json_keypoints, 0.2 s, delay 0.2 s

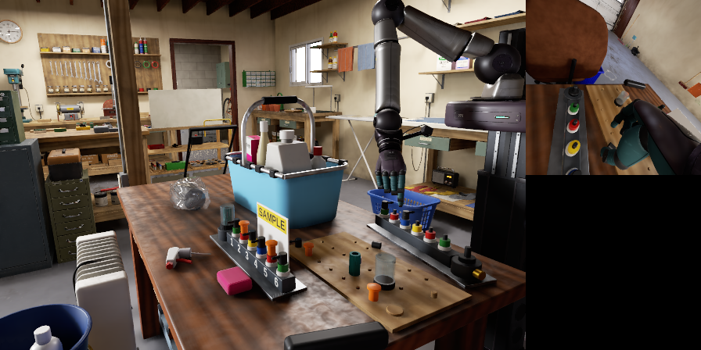R 423 -1 146, -7 13 -99, 73 68 4, 24, tips 15 18 125, 15 72 126, 7 43 75, -10 40 66, -22 39 60. Base. Camera 1165 652 435, -44 -87 -22, -89 45 -3
{"arm": {"points": [431.4, -16.8, 264.4, 407.2, -15.8, 144.8, 439.3, 14.4, 146.7], "thumb": [15.2, 18.1, 124.5], "index": [15.0, 71.6, 125.8], "middle": [6.6, 43.0, 74.7], "ring": [-10.2, 40.3, 66.1], "little": [-21.7, 39.1, 59.6]}, "base": [0.0, 0.0, 0.000]}

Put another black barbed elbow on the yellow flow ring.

{"arm": {"points": [496.6, -63.1, 236.3, 459.6, -33.0, 124.8, 489.3, -14.2, 125.6], "thumb": [15.2, 25.4, 124.6], "index": [15.0, 67.8, 125.6], "middle": [6.6, 44.0, 74.7], "ring": [-9.2, 40.3, 66.1], "little": [-21.3, 39.1, 58.9]}, "base": [-0.1, 0.0, 0.000]}
